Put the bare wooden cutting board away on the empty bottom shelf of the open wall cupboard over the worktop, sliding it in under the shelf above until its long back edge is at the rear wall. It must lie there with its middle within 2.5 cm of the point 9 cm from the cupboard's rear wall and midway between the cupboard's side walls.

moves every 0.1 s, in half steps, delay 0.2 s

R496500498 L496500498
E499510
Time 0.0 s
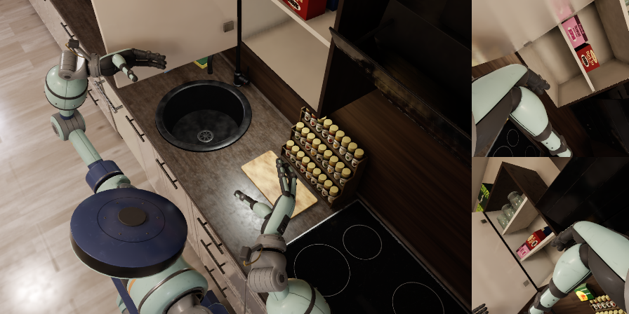C553 R510711393455506589580459544096t515488623i521606624m504606625r487607622e550785313 L437711486585498447448485416096t515512623i521394624m504394625r487393622e353785498

E496535
E493565
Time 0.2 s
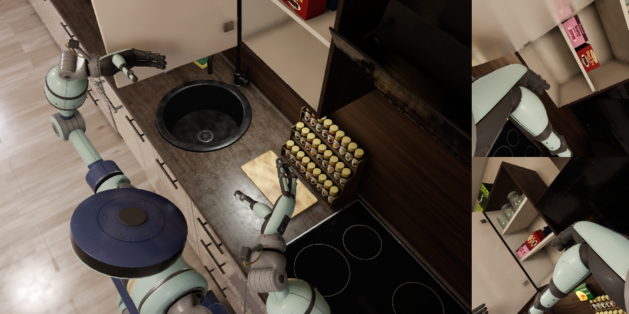C553 R510711393455506589580459544096t515488623i521606624m504606625r487607622e550785313 L437711486585498447447485416096t515512623i521394624m504394625r487393622e353785498

E491585
E491583
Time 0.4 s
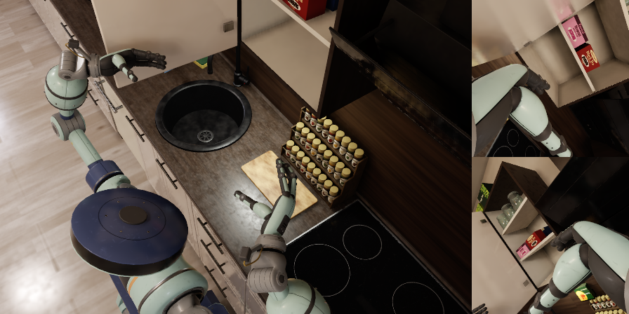C553 R510711393454506589580459544096t515488623i521606624m504606625r487607622e550785313 L436710485585498447447485416096t515512623i521394624m504394625r487393622e353785498

E493558
hold
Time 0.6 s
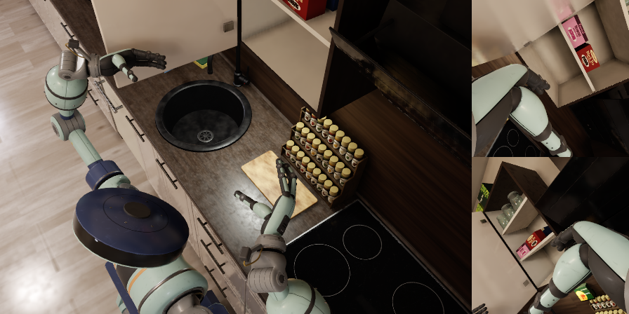C553 R510711393454506589580459544096t515488623i521606624m504606625r487607622e550785313 L437710485585498447447485416096t515512623i521394624m504394625r487393622e353785498

hold
hold
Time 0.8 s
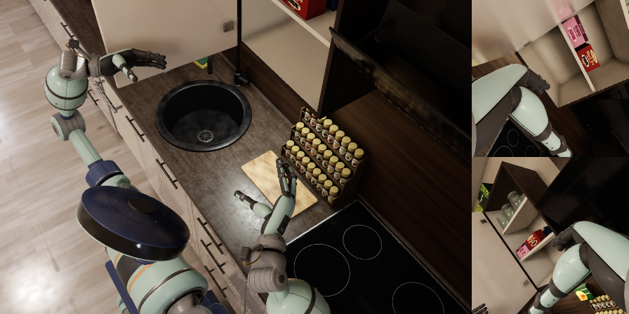C553 R510711393454506589580459544096t515488623i521606624m504606625r487607622e550785313 L437711486585498447447485416096t515512623i521394624m504394625r487393622e353785498

hold
hold
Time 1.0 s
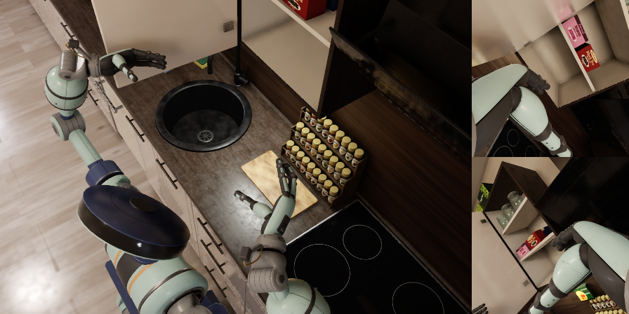C553 R510711393454506589580459544096t515488623i521606624m504606625r487607622e550785313 L437710485585498447447485416096t515512623i521394624m504394625r487393622e353785498

hold
Lt510498501i501494498m500493499r499494498
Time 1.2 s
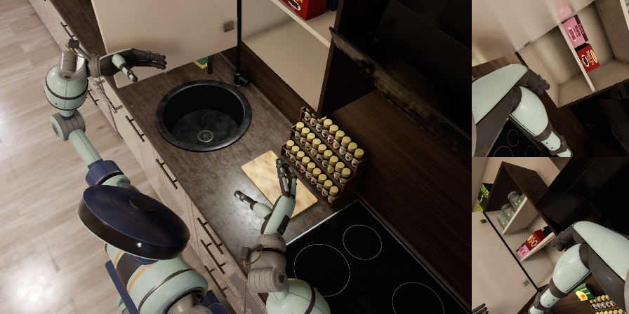C553 R510711393454506589580459544096t515488623i521606624m504606625r487607622e550785313 L437710485585498447447485416096t515512623i521394624m504394625r487393622e353785498

Lt515493501
Lt515490501
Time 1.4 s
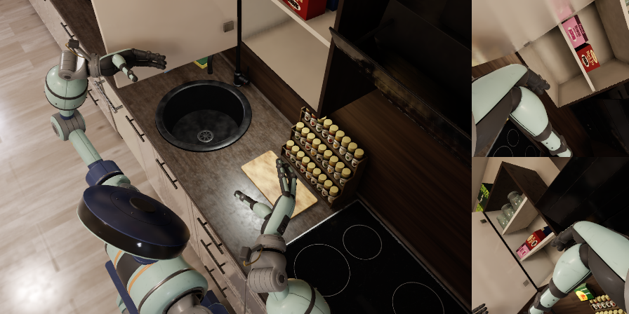C553 R510711393454506589580459544096t515488623i521606624m504606625r487607622e550785313 L437710486585498447447485416096t517512623i521393624m504392625r487392621e353785498

Lt513490500i500497499
Lt509487499
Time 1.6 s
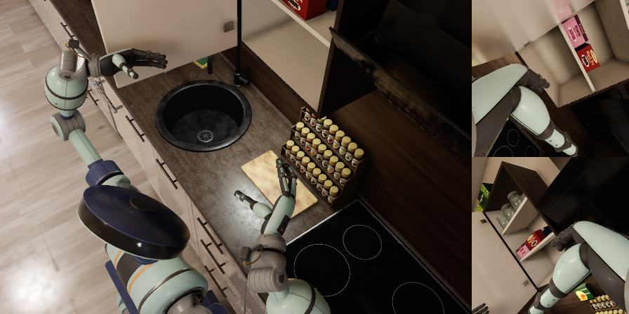C553 R510711393454506589580459544096t515488623i521606624m504606625r487607622e550785313 L437710486585498447447485416096t526508624i522391623m504388625r487388620e353785498

Lt507488499
Lt506490499
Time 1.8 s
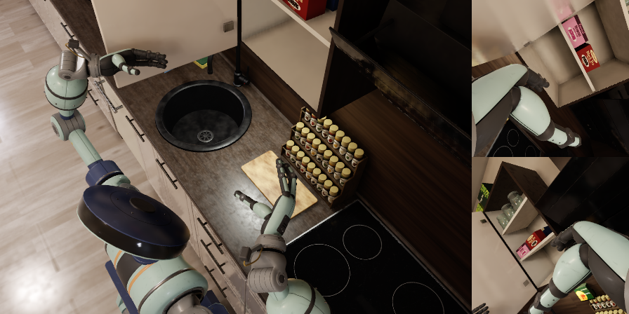C553 R510711393454506589580459544096t515488623i521606624m504606625r487607622e550785313 L436710485585498447447485416096t535499624i522389622m504387624r487387620e353785498

Lt505494499
Lt505497499
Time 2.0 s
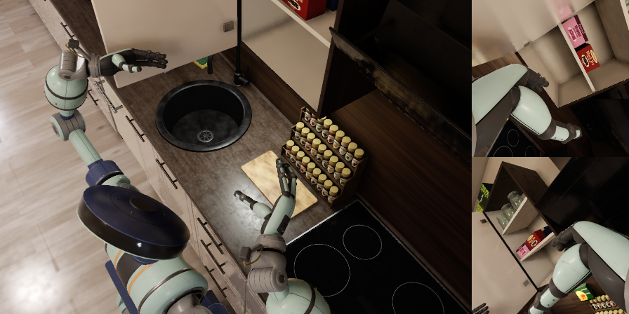C553 R510711393454506589580459544096t515488623i521606624m504606625r487607622e550785313 L436710486585498447447485416090t538493624i522388622m504387624r487387620e353785498

Lt505499499
Lt504500499
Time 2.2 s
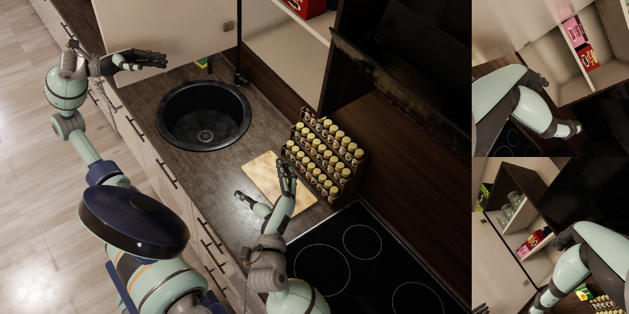C553 R510711393454506589580459544096t515488623i521606624m504606625r487607622e550785313 L437710486585498447447485416086t542489623i522388622m504387624r487387620e353785498

Lt504500498
Lt504500498
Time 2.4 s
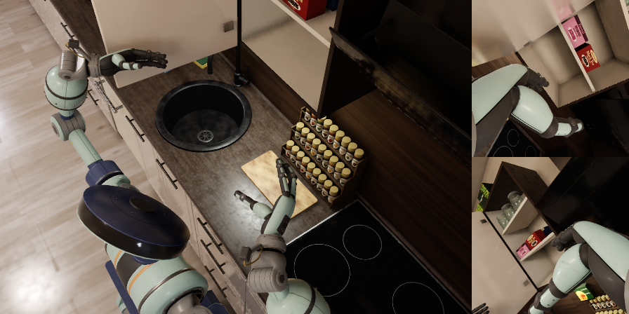C553 R510711393454506589580459544096t515488623i521606624m504606625r487607622e550785313 L436710485585498447447485416086t544489622i522388622m504387624r487387620e353785498

hold
L495498496t503500499
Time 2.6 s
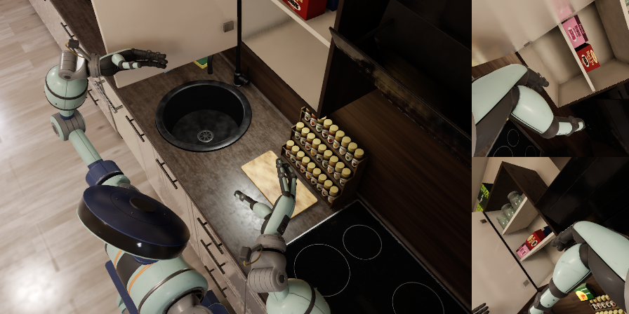C553 R510711393454506589580459544096t515488623i521606624m504606625r487607622e550785313 L436710486585498447448485416086t547489621i522388622m504387624r487387620e353785498

L494498495t503500500
Lt503500500
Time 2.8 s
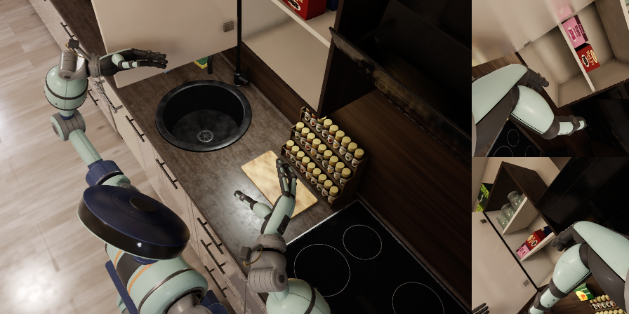C553 R510711393454506589580459544096t515488623i521606624m504606625r487607622e550785313 L436710485585498447447485416086t549489620i522388622m504387624r487387620e353785498

Lt503500499
Lt503500499
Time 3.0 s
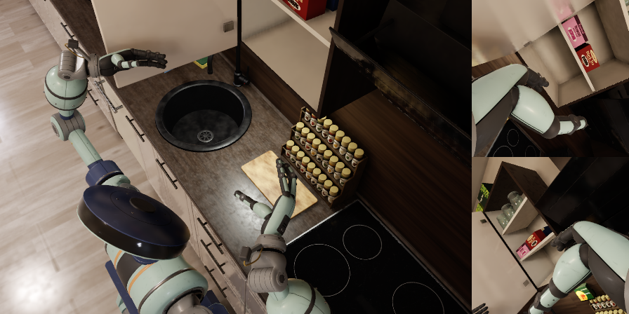C553 R510711393454506589580459544096t515488623i521606624m504606625r487607622e550785313 L436710485585498447447485416086t551489620i522388622m504387624r487387620e353785498

hold
L495508494503502500500t503500499
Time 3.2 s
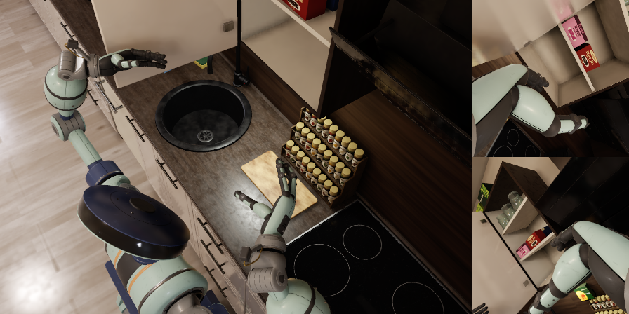C553 R510711393454506589580459544096t515488623i521606624m504606625r487607622e550785313 L436710485585498447447485416086t552489620i522388622m504387624r487387620e353785498

L492526483508506504500
L487544472512510506500t503500499
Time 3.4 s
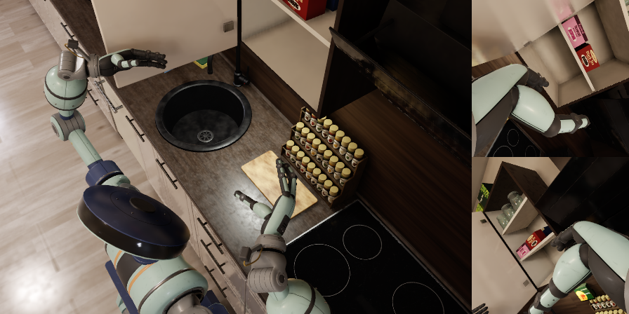C553 R510711393454506589580459544096t515488623i521606624m504606625r487607622e550785313 L436711485585499447447486416086t554489619i522388622m504387624r487387620e353786499

L480560463516512508500
L477574460522514509500t502500499
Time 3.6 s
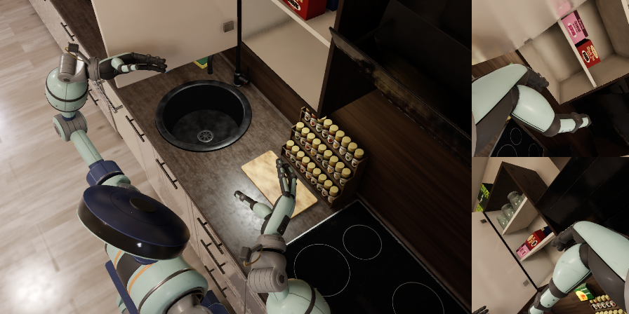C553 R510711393454506589580459544096t515488623i521606624m504606625r487607622e550785313 L435715483583502445445487417086t556489619i522388622m504387624r487387620e354787499

L479586458526516508500t502499499
L482594466528516507500
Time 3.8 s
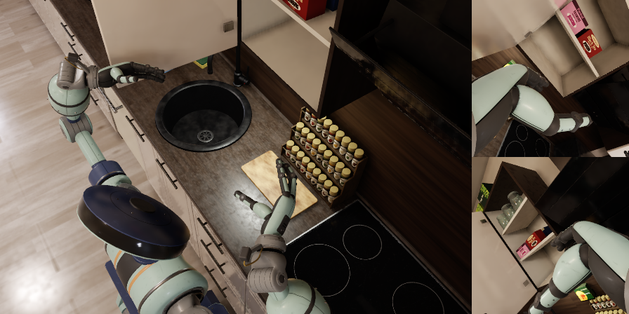C553 R510711393454506589580459544096t515488623i521606624m504606625r487607622e550785313 L433722479581508441442491419086t557489618i522388622m504387624r487387620e357793502

L490600483525514504500t502499499
L497602500520512500500
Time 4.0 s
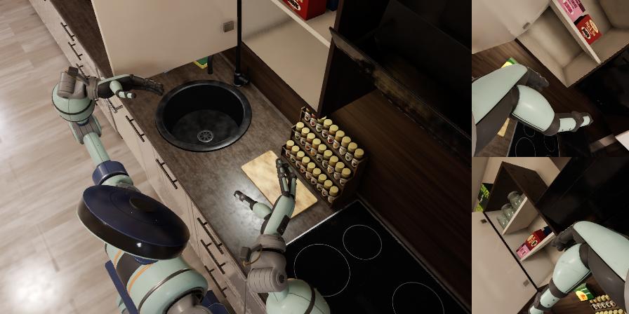C553 R510711393454506589580459544096t515488623i521606624m504606625r487607622e550785313 L431733475577516438438498422086t558488617i522388622m504387624r487387620e362800507

R497498500 L508602517512510496500t502500499
L516598531505506494500t502500499e598626497
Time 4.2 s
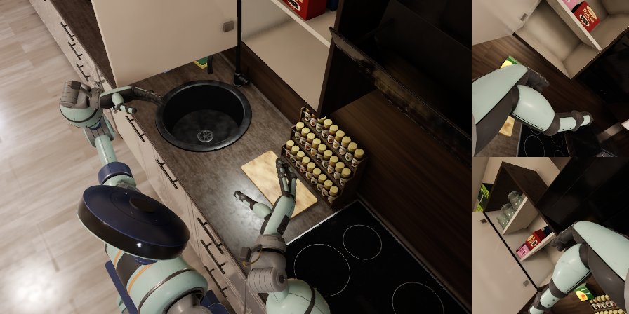C553 R510711393455506589580459544096t515488623i521606624m504606625r487607622e550785313 L431747474573523436433506426085t560488617i522388622m504387624r487387620e376815513

L526592541498500494500t502500499e567632472
L534588545492496496500t502500499e540628453
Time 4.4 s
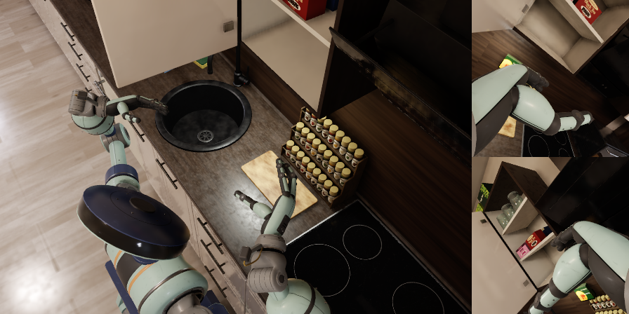C553 R510711393455506589580459544096t515488623i521606624m504606625r487607622e550785313 L432756476572522435432508427085t561488616i522388622m504387624r487387620e382821513

L539582546492492499500t502500499e522616443
L548576547492488503500t502500499e519592446
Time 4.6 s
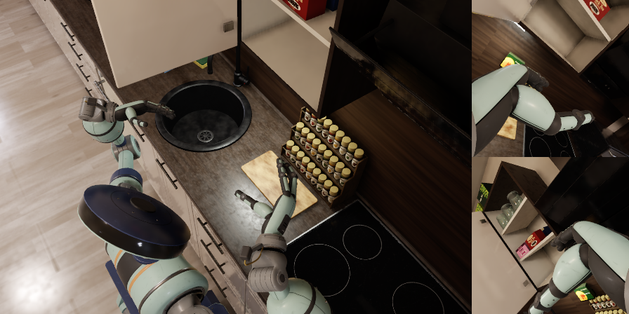C553 R510711393454506589580459544096t515488623i521606624m504606625r487607622e550785313 L436766482573519435433508427085t562488616i522388622m504387624r487387620e390835511

L556568548494486509500t502500499e520568457
L563562547500488513500t502499499
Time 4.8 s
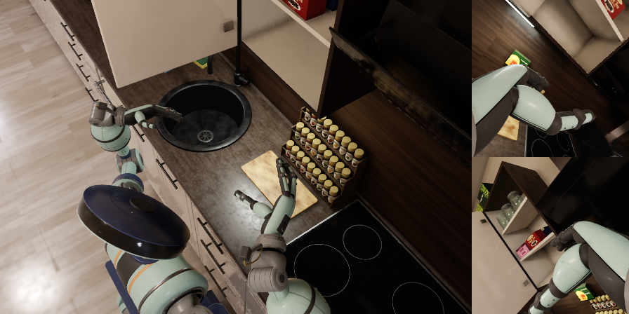C553 R510711393454506589580459544096t515488623i521606624m504606625r487607622e550785313 L441775487576517437435506424085t563488615i522388622m504387624r487387620e392848505

L570556547506488518500t502499499
L573552547510488523500t502499499
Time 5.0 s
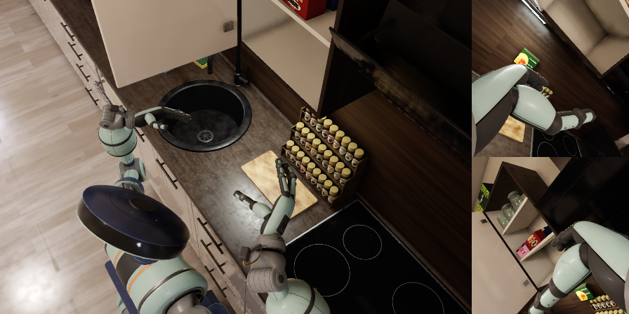C553 R510711393455506589580459544096t515488623i521606624m504606625r487607622e550785313 L450784494578520441439502420085t565488614i522388622m504387624r487387620e394857498

L574550545514490525500t502500499
L573552540519490526500t502500499
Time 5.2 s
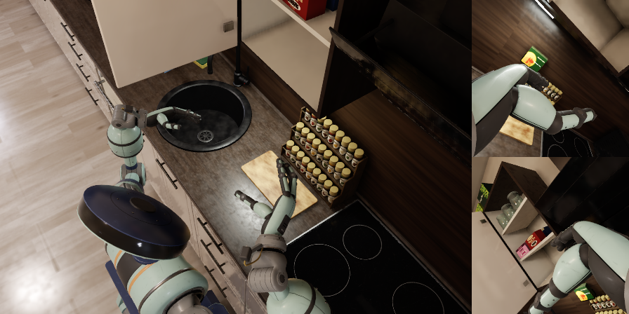C553 R510711393455506589580459544096t515488623i521606624m504606625r487607622e550785313 L457789498579526444442500419084t566487614i522388622m504387624r486387620e394858497

L573556537520492527500t502500499e502480516
L575558536520492527500t502500499
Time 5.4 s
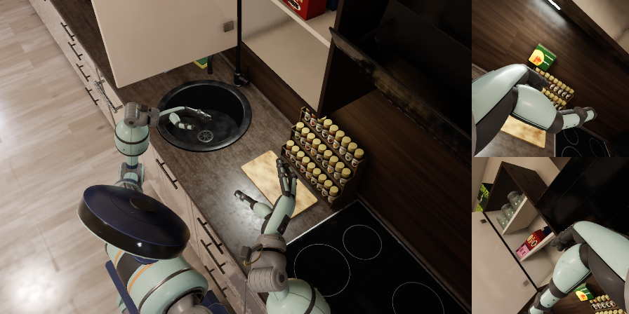C553 R510711393455506589580459544096t515488623i521606624m504606625r487607622e550785313 L467797505577540450445499416084t567487613i522388622m504387624r487387620e392857498

L574564535522492526500t502500499
L568568531524494525500t502500499
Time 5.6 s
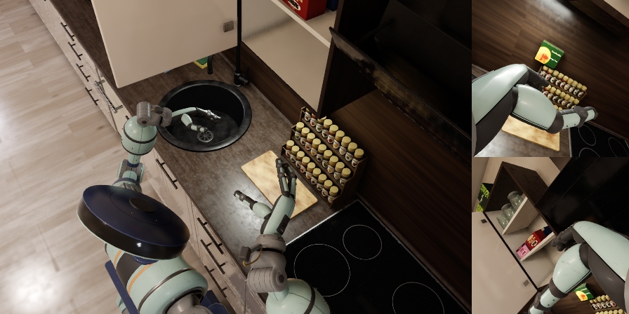C553 R510711393455506589580459544096t515488623i521606624m504606625r487607622e550785313 L473803508574549453447500415084t568487613i522388622m504387624r487387620e392856499

L564572529522494523500t502499499
L564574525523496520500t502499499
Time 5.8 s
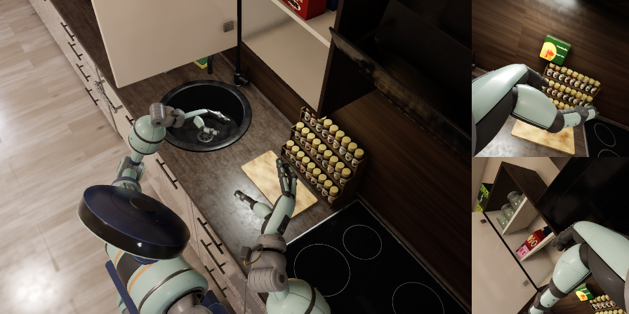C553 R510711393455506589580459544096t515488623i521606624m504606625r487607622e550785313 L484813513568562461449502414084t570487612i522388622m504387624r486387620e392854501

L563576520522496516500t502499499
L565578516521496514500t502500499
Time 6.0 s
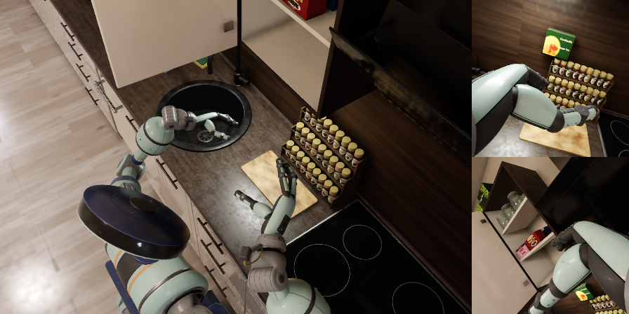C553 R510711393455506589580459544096t515488623i521606624m504606625r487607622e550785313 L489819516564569466450504414084t571487612i522388622m504387624r486387620e392853501

L567580512520498513500t502500499e553522490
L566578508519500508500t502500499e562534479
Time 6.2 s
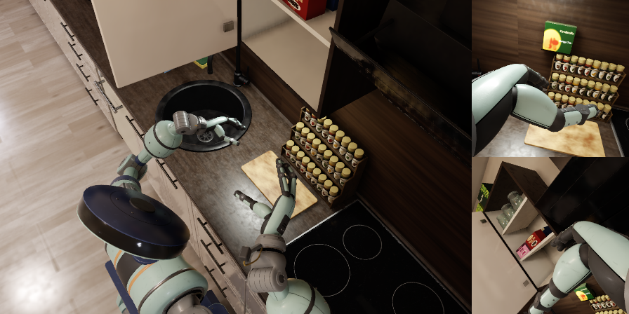C553 R510711393455506589580459544096t515488623i521606624m504606625r487607622e550785313 L496828518560575472450508414083t572486611i522388622m504387624r486387620e394853501

L566578505519500506500e562536476
L567580502521500504500t502499499e558530477
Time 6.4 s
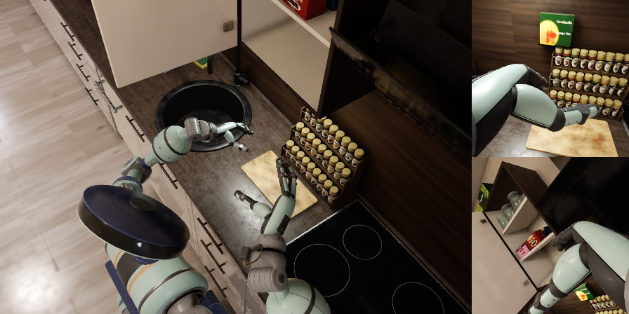C553 R510711393455506589580459544096t515488623i521606624m504606625r487607622e550785313 L504838519556579478450512414083t573486610i522388622m504387624r486387620e398856500

L568580501521502504500t502499499
L567578502521504504500t502499499
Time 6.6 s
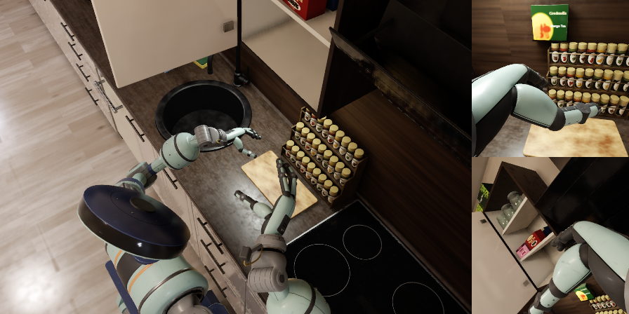C553 R510711393455506589580459544096t515488623i521606624m504606625r487607622e550785313 L511847520554582483449517415083t574486610i522388622m504387624r487387620e402860497

L567580502522504506500t502500499
L564582502523506508500t501500499
